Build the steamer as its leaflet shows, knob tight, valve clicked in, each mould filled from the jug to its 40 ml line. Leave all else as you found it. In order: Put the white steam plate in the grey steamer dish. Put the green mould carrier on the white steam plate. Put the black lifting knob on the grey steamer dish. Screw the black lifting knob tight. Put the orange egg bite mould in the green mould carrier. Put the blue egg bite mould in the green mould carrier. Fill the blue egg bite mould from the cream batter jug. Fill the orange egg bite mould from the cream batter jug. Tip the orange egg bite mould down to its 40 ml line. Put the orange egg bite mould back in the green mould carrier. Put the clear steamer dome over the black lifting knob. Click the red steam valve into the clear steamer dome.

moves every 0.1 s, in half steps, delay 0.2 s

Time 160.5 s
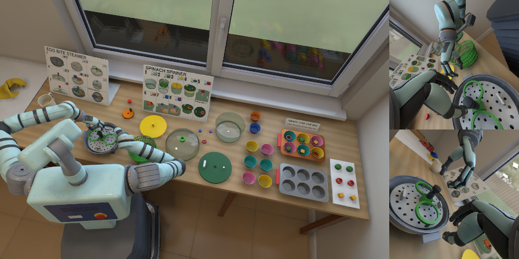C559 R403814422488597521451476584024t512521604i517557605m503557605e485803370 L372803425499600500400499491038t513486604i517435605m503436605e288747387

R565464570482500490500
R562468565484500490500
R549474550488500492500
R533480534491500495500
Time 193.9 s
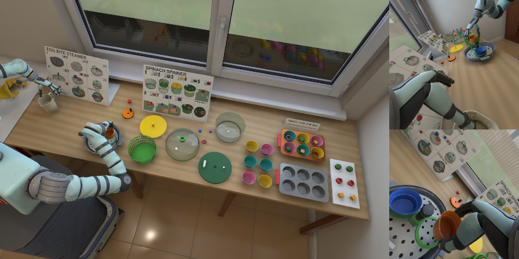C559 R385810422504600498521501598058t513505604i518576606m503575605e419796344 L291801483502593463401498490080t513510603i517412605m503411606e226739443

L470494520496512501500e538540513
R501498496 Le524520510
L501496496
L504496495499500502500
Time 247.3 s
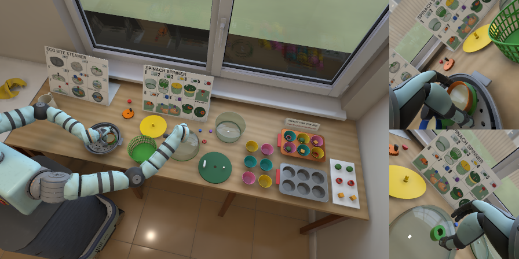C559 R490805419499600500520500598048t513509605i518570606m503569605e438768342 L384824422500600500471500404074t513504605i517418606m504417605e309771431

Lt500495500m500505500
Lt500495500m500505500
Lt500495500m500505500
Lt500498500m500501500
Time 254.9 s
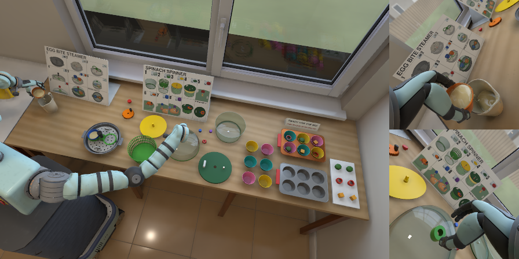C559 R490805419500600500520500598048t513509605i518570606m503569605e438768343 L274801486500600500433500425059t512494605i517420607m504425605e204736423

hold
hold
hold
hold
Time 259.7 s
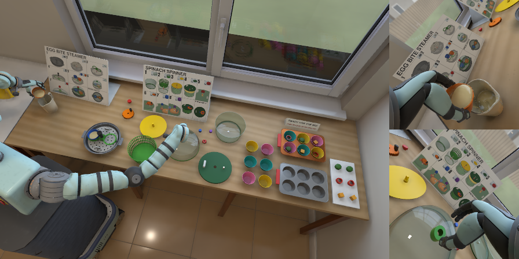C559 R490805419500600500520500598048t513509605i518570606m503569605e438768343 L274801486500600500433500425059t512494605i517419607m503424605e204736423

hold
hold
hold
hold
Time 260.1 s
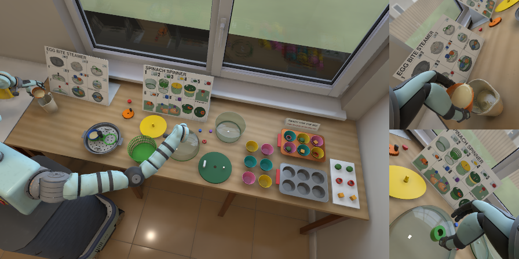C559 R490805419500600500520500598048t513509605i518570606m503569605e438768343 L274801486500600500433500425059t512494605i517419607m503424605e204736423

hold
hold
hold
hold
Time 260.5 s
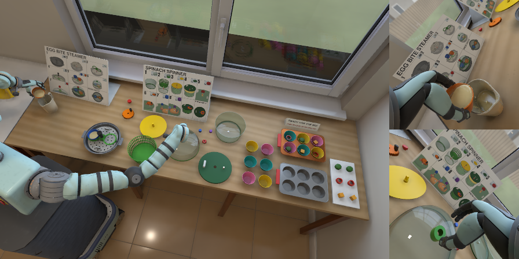C559 R490805419500600500520500598048t513509605i518570606m503569605e438768343 L274801486500600500433500425059t512494605i517419607m503424605e204736423

hold
hold
hold
hold
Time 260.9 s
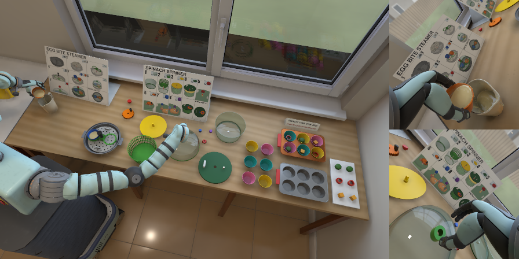C559 R490805419500600500520500598048t513509605i518570606m503569605e438768343 L274801486500600500433500425059t512494605i517419607m503424605e204736423

hold
hold
hold
hold
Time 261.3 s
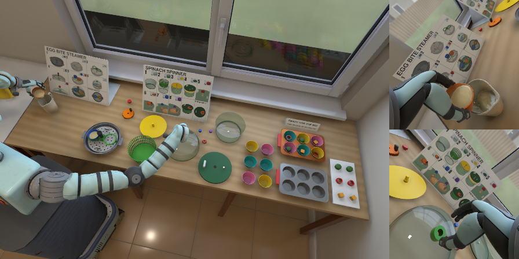C559 R490805419500600500520500598048t513509605i518570606m503569605e438768343 L274801486500600500433500425059t512494605i517419607m503424605e204736423

hold
hold
hold
hold
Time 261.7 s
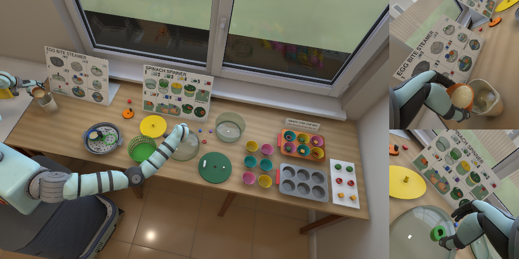C559 R490805419500600500520500598048t513509605i518570606m503569605e438768343 L274801486500600500433500425059t512494605i517419607m503424605e204736423

hold
hold
hold
hold
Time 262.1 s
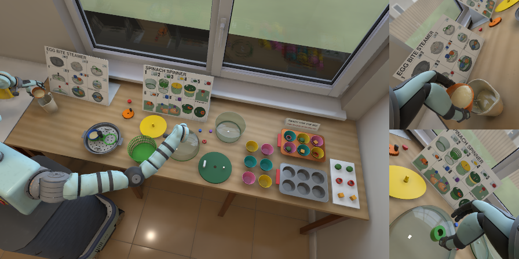C559 R490805419500600500520500598048t513509605i518570606m503569605e438768343 L274801486500600500433500425059t512494605i517419607m503424605e204736423

hold
hold
hold
hold
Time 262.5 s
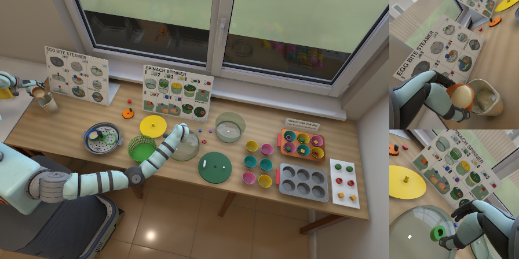C559 R490805419500600500520500598048t513509605i518570606m503569605e438768343 L274801486500600500433500425059t512494605i517419607m503424605e204736423

hold
hold
hold
hold
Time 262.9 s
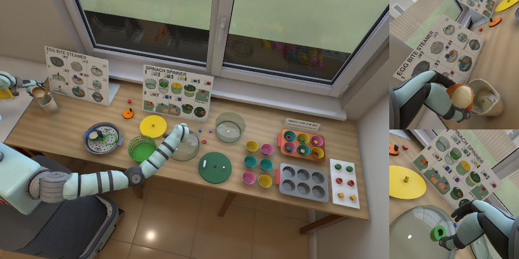C559 R490805419500600500520500598048t513509605i518570606m503569605e438768343 L274801486500600500433500425059t512494605i517419607m503424605e204736423

hold
hold
hold
hold
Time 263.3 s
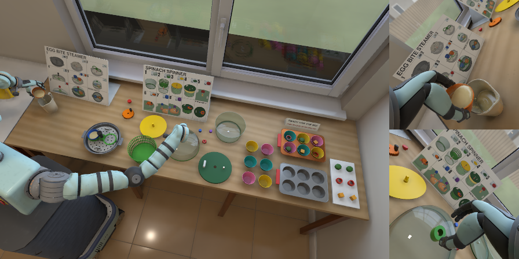C559 R490805419500600500520500598048t513509605i518570606m503569605e438768343 L274801486500600500433500425059t512494605i517419607m503424605e204736423

hold
Li501500500
hold
hold
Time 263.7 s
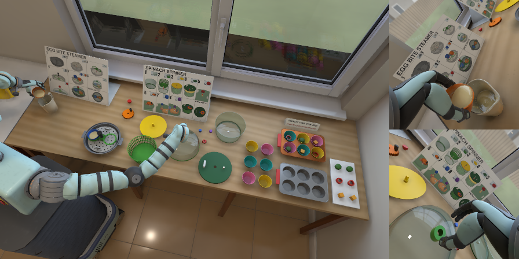C559 R490805419500600500520500598048t513509605i518570606m503569605e438768343 L274801486500600500433500425059t512494605i517419607m503424605e204736423

hold
hold
hold
hold
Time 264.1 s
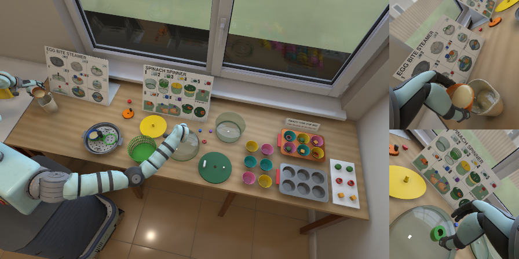C559 R490805419500600500520500598048t513509605i518570606m503569605e438768343 L274801486500600500433500425059t512493605i518419607m504424605e204736423

hold
hold
hold
hold
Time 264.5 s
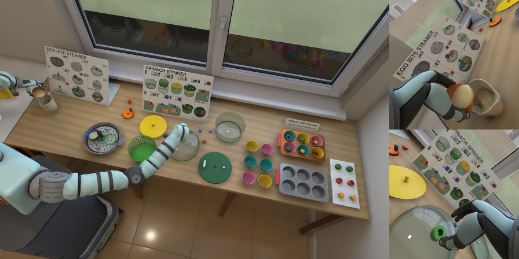C559 R490805419500600500520500598048t513509605i518570606m503569605e438768343 L274801486500600500433500425059t512493605i518419607m504424605e204736423

hold
hold
hold
hold
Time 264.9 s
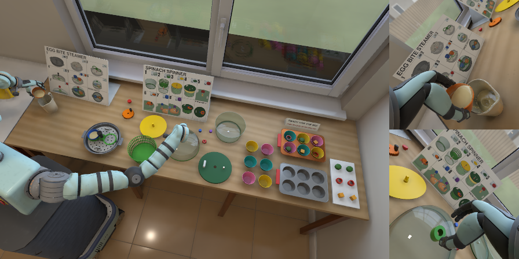C559 R490805419500600500520500598048t513509605i518570606m503569605e438768343 L274801486500600500433500425059t512493605i518419607m504424605e204736423

hold
hold
hold
hold
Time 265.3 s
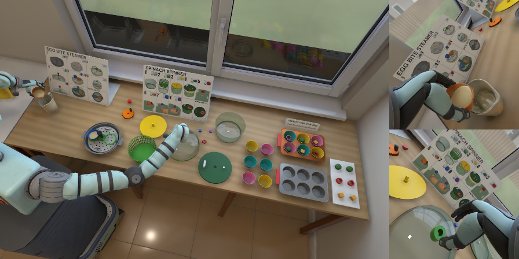C559 R490805419500600500520500598048t513509605i518570606m503569605e438768343 L274801486500600500433500425059t512493605i518419607m503424605e204736423

hold
hold
hold
Lt501493500i499500500
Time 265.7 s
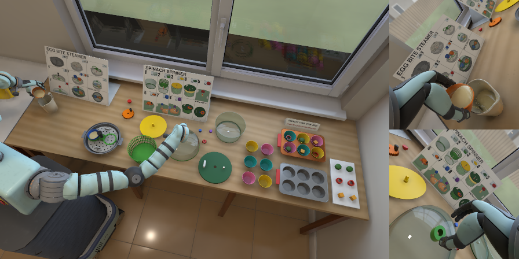C559 R490805419500600500520500598048t513509605i518570606m503569605e438768343 L274801486500600500433500425059t512493605i518419607m503424605e204736423

hold
hold
hold
hold
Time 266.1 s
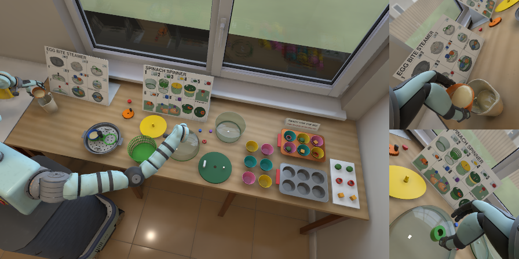C559 R490805419500600500520500598048t513509605i518570606m503569605e438768343 L274801486500600500433500425059t513493605i517419607m503424605e204736423

hold
hold
hold
hold
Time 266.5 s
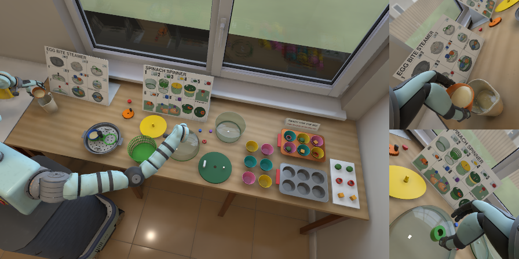C559 R490805419500600500520500598048t513509605i518570606m503569605e438768343 L274801486500600500433500425059t513493605i517419607m503424605e204736423

hold
hold
hold
hold
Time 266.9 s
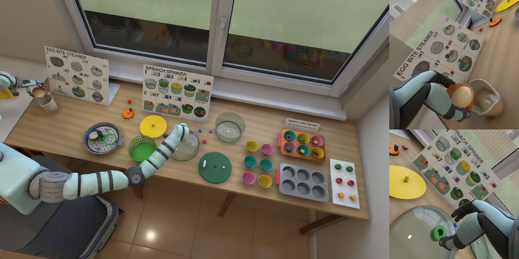C559 R490805419500600500520500598048t513509605i518570606m503569605e438768343 L274801486500600500433500425059t513493605i517418607m503424605e204736423

Lt499493500i500502500
hold
hold
hold
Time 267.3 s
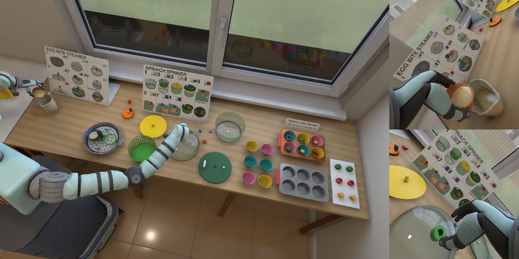C559 R490805419500600500520500598048t513509605i518570606m503569605e438768343 L274801486500600500433500425059t513493605i517419607m504424605e204736423

hold
hold
hold
hold
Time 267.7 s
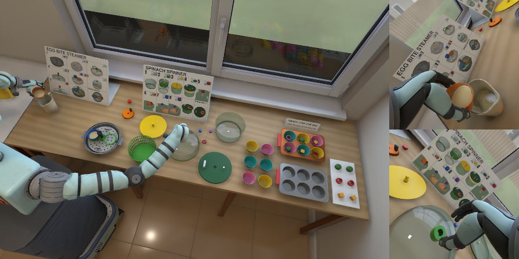C559 R490805419500600500520500598048t513509605i518570606m503569605e438768343 L274801486500600500433500425058t513493605i517419606m504424605e204736423

hold
hold
hold
hold
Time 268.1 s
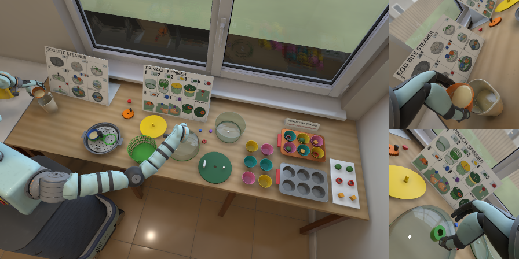C559 R490805419500600500520500598048t513509605i518570606m503569605e438768343 L274801486500600500433500425058t513493605i517419606m504424605e204736423

hold
hold
hold
hold
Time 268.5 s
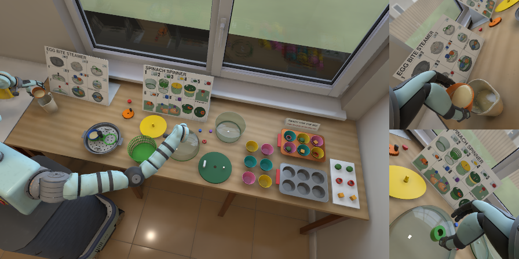C559 R490805419500600500520500598048t513509605i518570606m503569605e438768343 L274801486500600500433500425058t513493605i517419606m504424605e204736423

hold
hold
hold
hold
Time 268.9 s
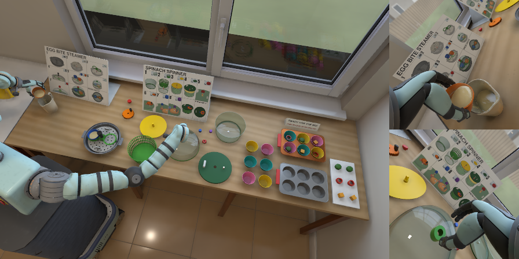C559 R490805419500600500520500598048t513509605i518570606m503569605e438768343 L274801486500600500433500425058t513493605i517419606m504424605e204736423

hold
hold
hold
hold
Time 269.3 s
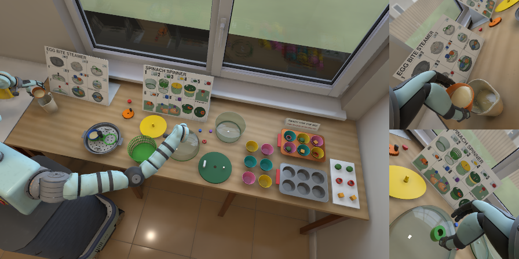C559 R490805419500600500520500598048t513509605i518570606m503569605e438768343 L274801486500600500433500425058t513493605i517419606m504424605e204736423

hold
L498496499494502494500
L498496499487502487500
L496496501483500482500
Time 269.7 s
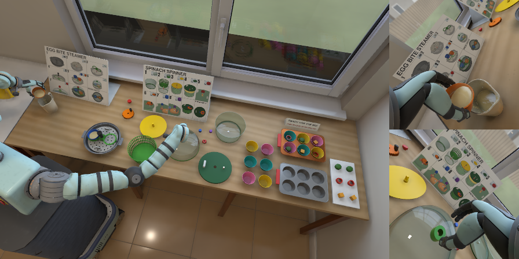C559 R490805419500600500520500598048t513509605i518570606m503569605e438768343 L274801486500600500433500425058t513493605i517419606m504424605e204736423

L496496501479500476500
L496496501477500473500
L496496501477500473500
L496496501477500473500
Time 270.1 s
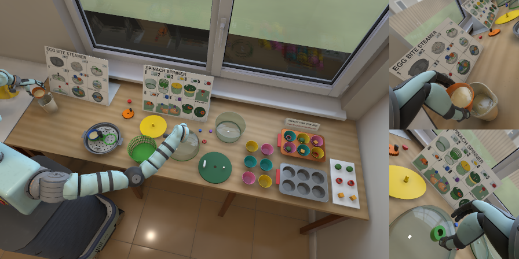C559 R490805419500600500520500598048t513509605i518570606m503569605e438768343 L274801486514598487433500426058t513493605i517419606m504424605e204738423

L497496501475500473500
L497496501477500473500
L496498501479500476500
L496498499483500482500
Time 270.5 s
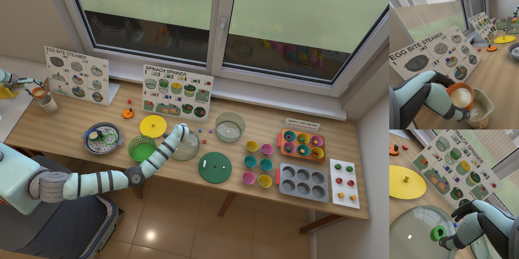C559 R490805419500600500520500598048t513509605i518570606m503569605e438768343 L274800486533590470433500426058t513493605i517419606m504424605e204744424

L499496497489500488500
L501496498494500494500
hold
L499498497
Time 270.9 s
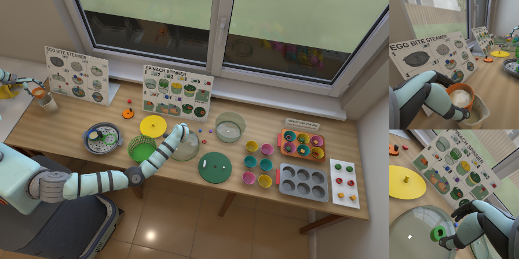C559 R489805419500600500520500598048t513509605i518570606m503569605e438768343 L274800486545579459432500426058t512493605i517419606m504424605e205751425

hold
hold
hold
hold
